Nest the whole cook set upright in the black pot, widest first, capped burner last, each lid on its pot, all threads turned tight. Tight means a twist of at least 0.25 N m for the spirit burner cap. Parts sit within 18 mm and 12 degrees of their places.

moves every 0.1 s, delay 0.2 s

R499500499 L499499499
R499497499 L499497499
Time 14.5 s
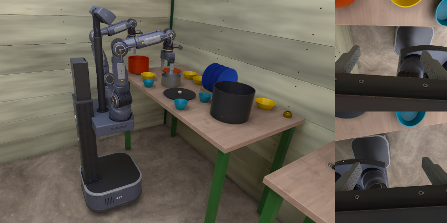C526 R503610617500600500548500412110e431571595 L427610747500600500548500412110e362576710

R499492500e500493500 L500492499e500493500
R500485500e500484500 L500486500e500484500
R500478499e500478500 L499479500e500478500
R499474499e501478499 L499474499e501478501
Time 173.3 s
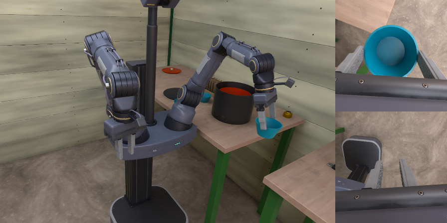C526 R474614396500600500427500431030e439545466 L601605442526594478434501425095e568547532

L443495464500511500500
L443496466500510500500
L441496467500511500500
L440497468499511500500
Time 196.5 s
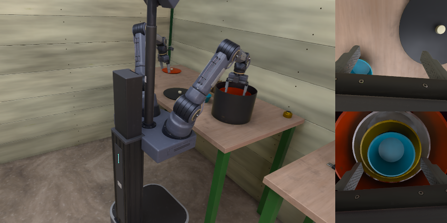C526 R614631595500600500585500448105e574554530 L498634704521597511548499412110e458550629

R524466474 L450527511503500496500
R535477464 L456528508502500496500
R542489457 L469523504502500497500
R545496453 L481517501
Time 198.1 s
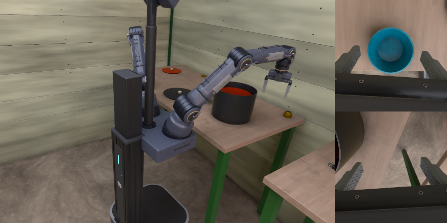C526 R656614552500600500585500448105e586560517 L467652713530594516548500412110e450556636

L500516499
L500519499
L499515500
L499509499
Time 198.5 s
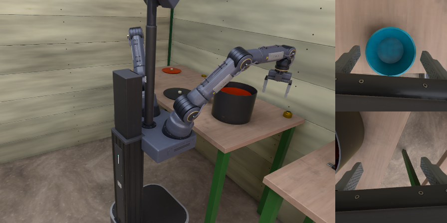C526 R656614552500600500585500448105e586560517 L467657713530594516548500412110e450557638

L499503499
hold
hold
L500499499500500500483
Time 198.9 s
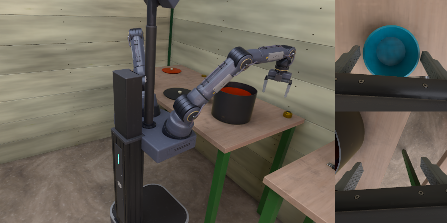C526 R656614553500600500585500448105e586560517 L467661713530594516548500412110e450559640

hold
hold
hold
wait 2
L500497499
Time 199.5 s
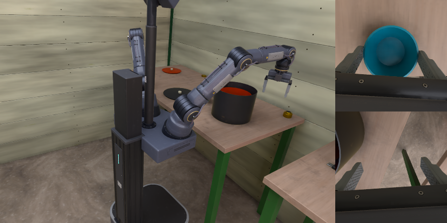C526 R656614553500600500585500448105e586560517 L467661713530594516548500412096e450559640

L500493499
L505485498500500500497
L513475495500501500500
L527468491
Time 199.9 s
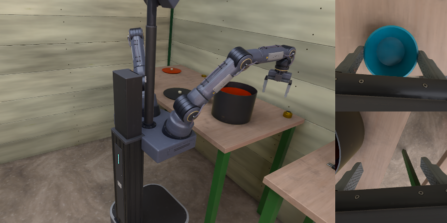C526 R656614553500600500585500448105e586560517 L467659713530594516548500412095e450559639

L541467486500502500500
L552469482500502500500
L556473479500502500500
L558475477500503500500
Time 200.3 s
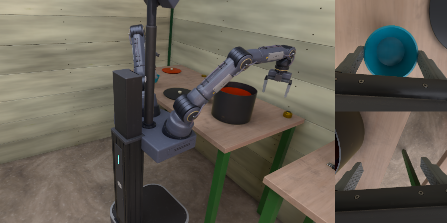C526 R656614552500600500585500448105e586560517 L480647709530594516546500411095e452553633

L558476476
L556477475500502499500
L557478472500503499500
L555480471500503500500
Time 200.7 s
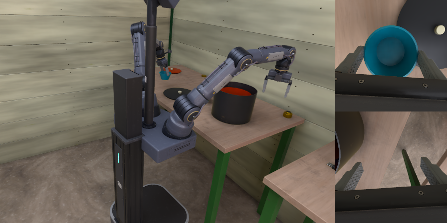C526 R656614553500600500585500448105e586560517 L505637699530594515544500410095e456549626

L556480469500503500500
L555480468500503499500
L553480467
L554480464500502500500
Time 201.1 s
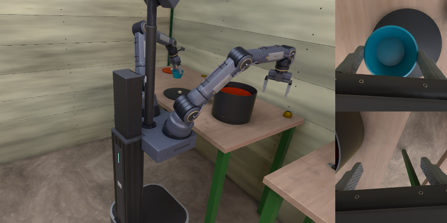C526 R656614552500600500585500448105e586560517 L528628687531594514540500408095e459547624

L551482464500503500500
L552482461500503499500
L550482460500503499500
L548483458500503500500
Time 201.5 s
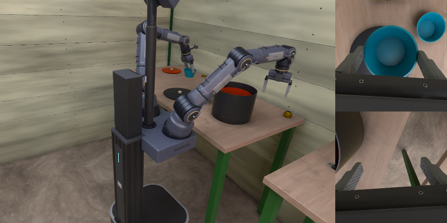C526 R656614552500600500585500448105e586560517 L550621672532594513537500407095e466547624

L547484457e528504503
L546484455500502500500
L544485454500503499500
L543485453500503499500
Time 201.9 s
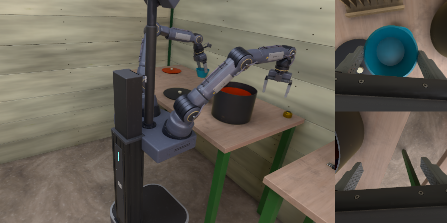C526 R656614552500600500585500448105e586560517 L571614654532594512534500406095e476548624

L543485450500503500500
L541487450500503500500
L540488448500503499500
L538489447500503499500
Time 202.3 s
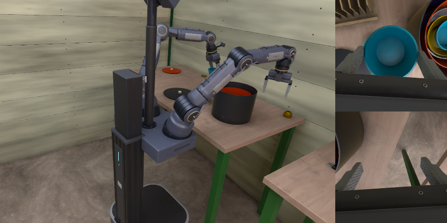C526 R656614552500600500585500448105e586560517 L589608634532594510530500405095e490549622

L536490447
L534494446500502500500
L531499448500502500500
L525503457500502499500
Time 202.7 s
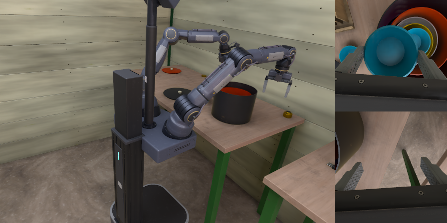C526 R656614552500600500585500448105e586560517 L605604612533594509527500404095e506553613

L516505471500502499500
L508504485
L502502495
L499500499
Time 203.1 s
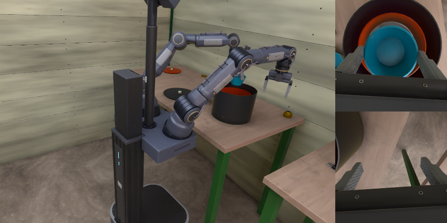C526 R656614552500600500585500448105e586560517 L615605596533594509524501403095e518557604

hold
hold
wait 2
L497499502
hold
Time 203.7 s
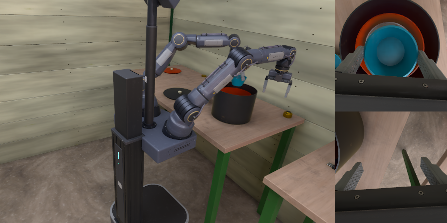C526 R656614552500600500585500448105e586560517 L616606595533594508524500403095e519558603

hold
hold
L498506500
L498514500
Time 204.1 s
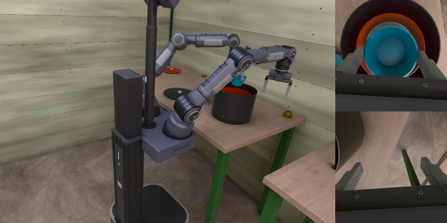C526 R656614552500600500585500448105e586560517 L615606596533594508524500403095e518558603

L498527500
L498537500
L497543500
L497544499
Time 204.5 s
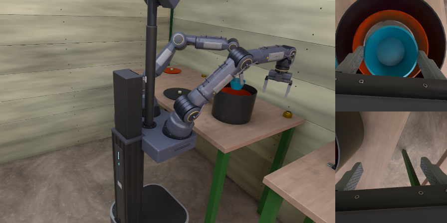C526 R656614552500600500585500448105e586560517 L615614595533594508524500403095e518558604

L498538499
L498534500
L498525500
L498519500
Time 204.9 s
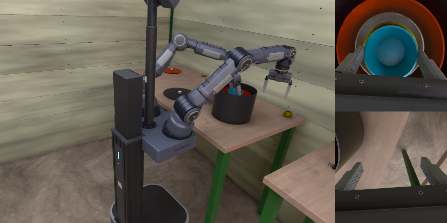C526 R656614552500600500585500448105e586560517 L615631595533594508524500403095e520560606

L499511500
L499506501
hold
L498500500
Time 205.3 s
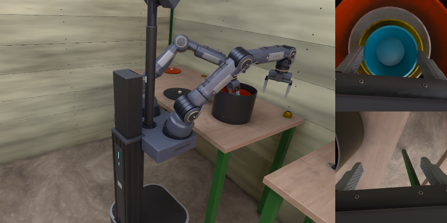C526 R656614552500600500585500448105e586560517 L615639595533594508524500403095e522561606

hold
hold
R498499500500500500505 L498499500500500500510
hold
hold
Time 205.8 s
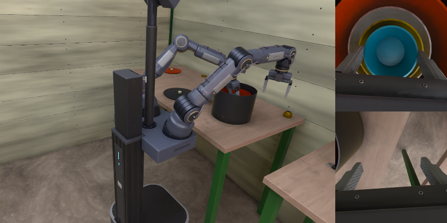C526 R656614552500600500585500448105e586560517 L615639595533594508524500403095e522561606

hold
hold
hold
hold
hold
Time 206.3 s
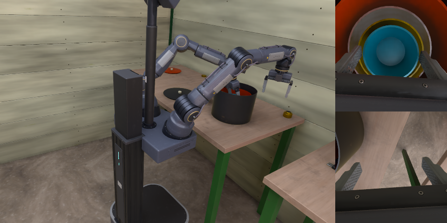C526 R656614552500600500585500448110e586560517 L615639595533594508524500403105e522561606

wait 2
L499498500
L498495500
L498486500
L498475500e496498503
R495498504 L498463501
R490497510 L497455502
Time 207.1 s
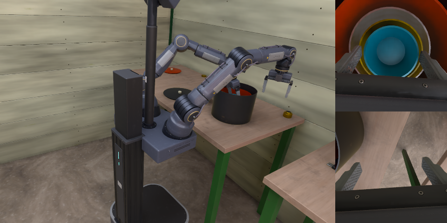C526 R656614552500600500585500448110e586560517 L615637595533594508524500403105e521561606

R481496521 L491453507500500501500
R471495533 L482458516499500502500
R463495544 L470468527499500503500
R459495548 L460480537499500504500
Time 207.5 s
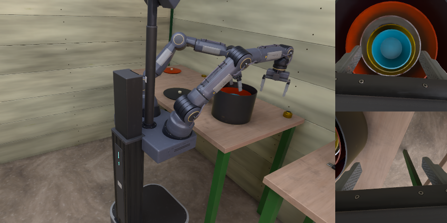C526 R653613556500600500585500448110e584559518 L614620596533594508524500403105e517558606

R457496551 L453488544499500505500
R457496550 L451494546498500506500
R458498549 L451497545498500506500
R457499550 L450499546499500506500
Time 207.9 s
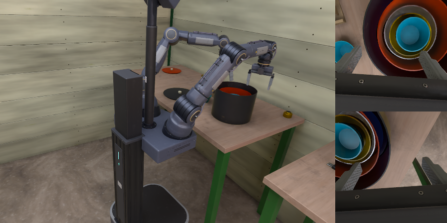C526 R637612576500600500585500448110e578555523 L599610611528596507524500403105e504552614

R457500550 L451500545499500505500
R458500549 L452501545499500505500
R458503549 L451501545499500506500
R458505549 L451502545499499506500
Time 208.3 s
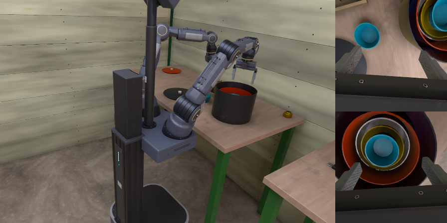C526 R620611597500600500585500448110e574555533 L579610630521598505523500403105e489549620

R459507549 L451503545499499506500
R459508548 L451503545499500506500
R460512548 L451503545499500506500
R461516546 L452504544499500505500
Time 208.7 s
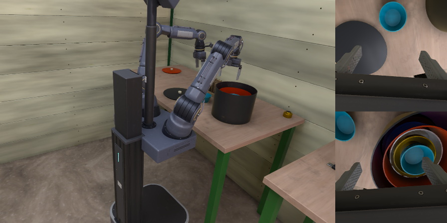C526 R603613618500600500585500448110e569559547 L559611649513599503524500403105e477547623

R463523544 L454504543499500505500
R466530539 L456504541499500505500
R472539532 L463503533499500505500
R480546523 L474502523
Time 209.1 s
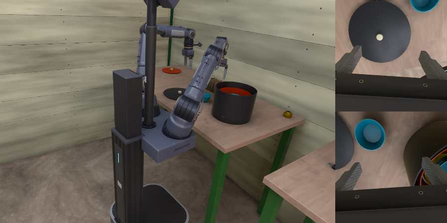C526 R587620638500600500585500448110e563568564 L539613669505600501524500403105e470548626

R488549512 L486500512500500502500
R494549504 L494499504
R499539500
R500527499
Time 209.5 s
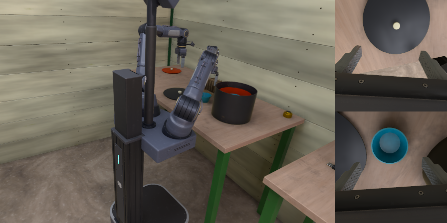C526 R577639649500600500585500448110e560577573 L528614680501600500524499403105e469549628

R500514499
R500505498
hold
R500499498
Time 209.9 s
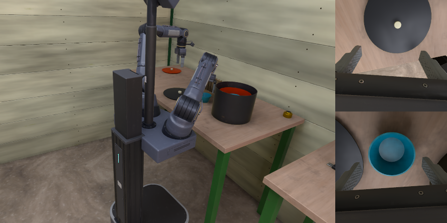C526 R577652650500600500585500448110e561579574 L527614680500600500524500403105e469549628

hold
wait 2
R500499498 L501499497
R501499498
L501499497
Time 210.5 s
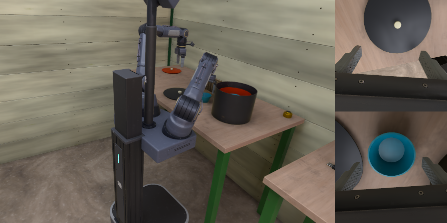C526 R577652650500600500585500448110e561579574 L527614680500600500524500403105e469549628

hold
hold
R499500498
R499504498
R499509498
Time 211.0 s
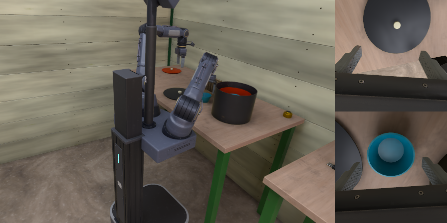C526 R578652650500600500585500448110e561579574 L528614680500600500524500403105e469549628

R500516498
R500519499
R500515499
R499509498
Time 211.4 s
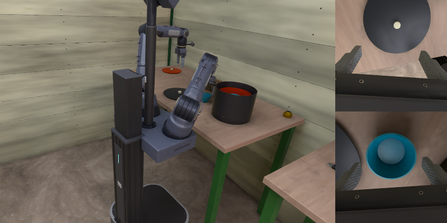C526 R577656650500600500585500448110e561580574 L528614680500600500524500403105e469549628

hold
hold
R500499499
hold
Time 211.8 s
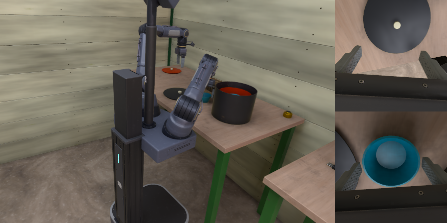C526 R577661650500600500585500448110e562582575 L528614680500600500524500403105e469549628

R500499499500500500483
hold
hold
hold
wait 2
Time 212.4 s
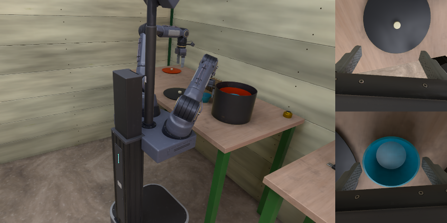C526 R577661650500600500585500448103e562582575 L528614680500600500524500403105e469549628

hold
R500495498
R500490498
R500477498
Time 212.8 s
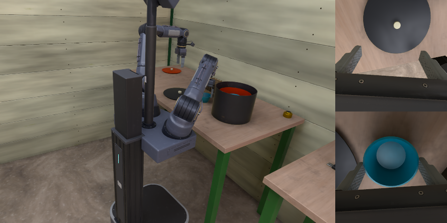C526 R577661650500600500585500448095e562582575 L528614680500600500524500403105e469549628

R500464498
R502450495
R505442491
R509437486
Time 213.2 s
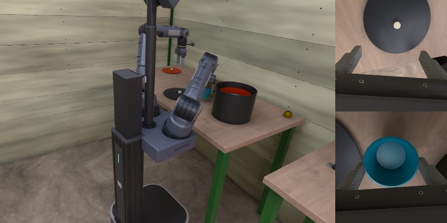C526 R577650650500600500585500448095e561579574 L528614680500600500524500403105e469549628

R512439480
R517444473
R521449467
R525454461
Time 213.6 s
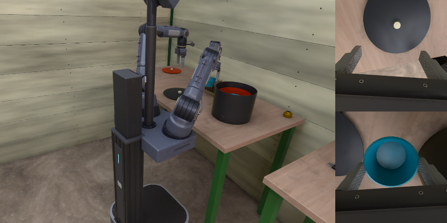C526 R581625643500600500585500448095e560572568 L528614680500600500524500403105e469549628

R528460457
R531467453
R532474450
R534481447
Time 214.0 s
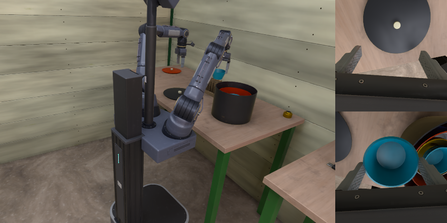C526 R592606627500600500585500448095e564562557 L528614680500600500524500403105e469549628

R535489446
R533501450
R529510456
R520514469
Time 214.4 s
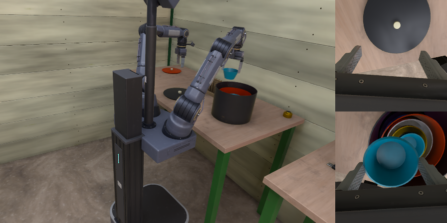C526 R607600606500600500585500448095e568554540 L528614680500600500524500403105e469549628

R511513482
R504508492
hold
hold
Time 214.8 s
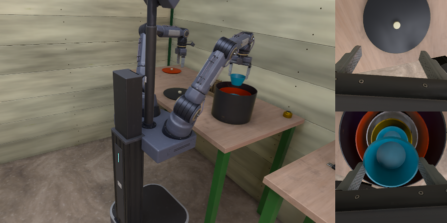C526 R614605595500600500585500448095e570552530 L528614680500600500524500403105e469549628

hold
hold
R499505499
R499513499
R499525498
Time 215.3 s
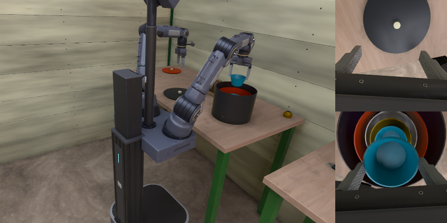C526 R614606595500600500585500448095e570552529 L528614680500600500524500403105e469549628

R500534499
R500539499
R500540499
R499536498
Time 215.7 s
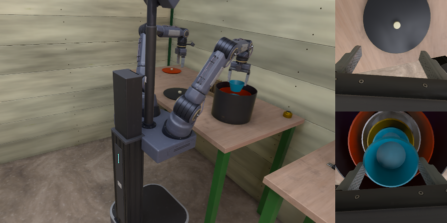C526 R614617595500600500585500448095e571552529 L528614680500600500524500403105e469549628

R499531499
R499524499
R499517499
R499510499
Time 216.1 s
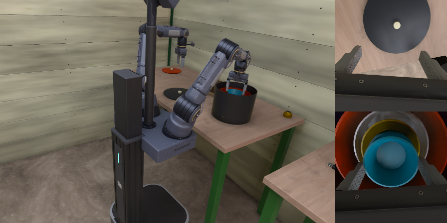C526 R614632595500600500585500448095e573553530 L528614680500600500524500403105e469549628

R500505499
hold
hold
hold
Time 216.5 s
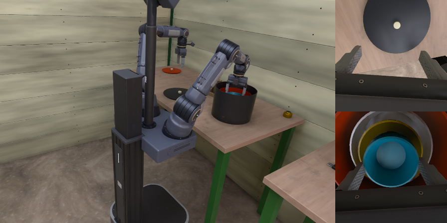C526 R614636595500600500585500448095e574554531 L528614680500600500524500403105e469549628

R499500499500500500510 L493500504501497499471
L485501510501492498500
L472502520502486496500
R499499499 L461502528503481494500
L452503534504478493500
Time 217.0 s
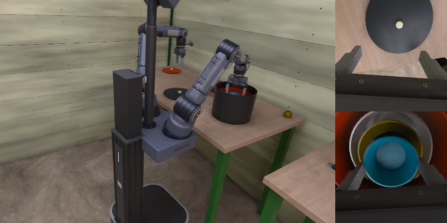C526 R614636595500600500585500448095e574554531 L525614682502600501529500404105e468549627

L450504535504477493500
L449504535505475493500
L448504534506475493500
R500496499 L447504533507476494500
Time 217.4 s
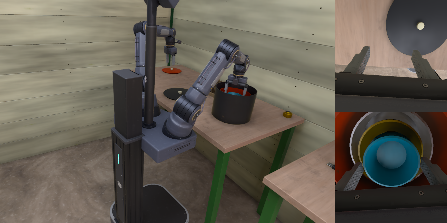C526 R614636595500600500585500448105e574554531 L507616696510599507556500417076e461548625

R499490499 L445505533507475495500
R499479499 L444505531507475496500
R499468498 L442505530508475496500
R497459497 L441505529508475497500
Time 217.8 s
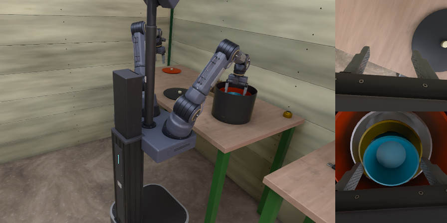C526 R614635595500600500585500448105e574554531 L485618710514597520582500442076e456548624

R493458496 L442505528508475498500
R491467495 L442505526509475499500
R491479494 L441505524509475499500
R494490496 L439506524509475500500
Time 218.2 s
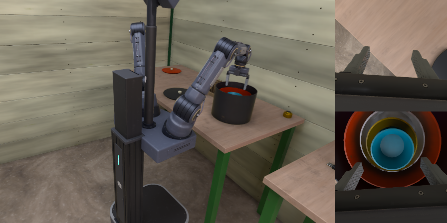C526 R613619594500600500585500448105e571552528 L461621724509594534597500476076e455549627

L439506523509476501500
R500500499 L437507521509475502500
L438507518509475502500
L437508516509476503500
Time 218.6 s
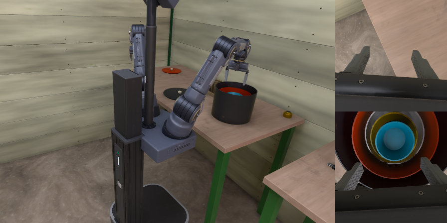C526 R610614593500600500585500448105e569550526 L436624734494588546599500511076e454553632

L435509515509476504500
L436510514508476505500
L437512513507476505500
L441515510506477505500
